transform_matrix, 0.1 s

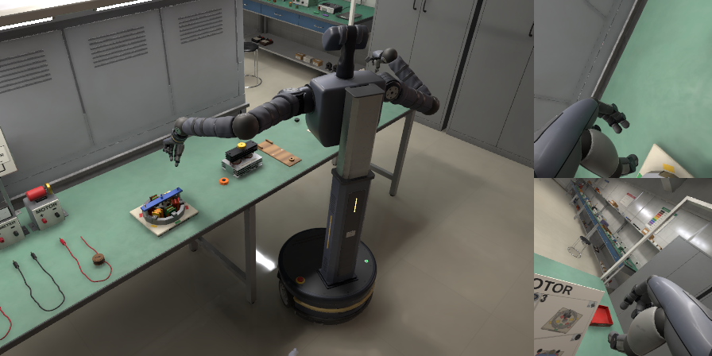R 498 -450 1103, 40 -21 -89, 88 -17 44, 22, tips 15 21 124, 15 73 126, 6 43 74, -10 41 66, -21 39 59. L 181 710 949, -13 25 -96, -99 -7 12, 40, tips 15 -19 124, 24 -74 125, 6 -74 126, -10 -40 65, -22 -39 59. Base. Camera -1414 881 1997, 76 -28 -59, -34 -94 1
right matrix: 0.241 0.883 0.403 0.498 0.963 -0.167 -0.211 -0.450 -0.120 0.439 -0.891 1.103; gripper: 0.022; thumb: 0.015 0.021 0.124; index: 0.015 0.073 0.126; middle: 0.006 0.043 0.074; ring: -0.010 0.041 0.066; little: -0.021 0.039 0.059
left matrix: 0.039 -0.990 -0.133 0.181 -0.965 -0.072 0.254 0.710 -0.261 0.119 -0.958 0.949; gripper: 0.040; thumb: 0.015 -0.019 0.124; index: 0.024 -0.074 0.125; middle: 0.006 -0.074 0.126; ring: -0.010 -0.040 0.065; little: -0.022 -0.039 0.059
base: 0.000 0.000 0.000

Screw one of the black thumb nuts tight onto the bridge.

right matrix: 0.241 0.883 0.402 0.498 0.963 -0.167 -0.210 -0.450 -0.119 0.438 -0.891 1.103; thumb: 0.016 0.020 0.124; index: 0.015 0.072 0.125; ring: -0.010 0.041 0.065
left matrix: -0.081 -0.986 -0.143 0.223 -0.950 0.033 0.310 0.678 -0.301 0.161 -0.940 0.960; ring: -0.010 -0.040 0.066; little: -0.021 -0.040 0.060
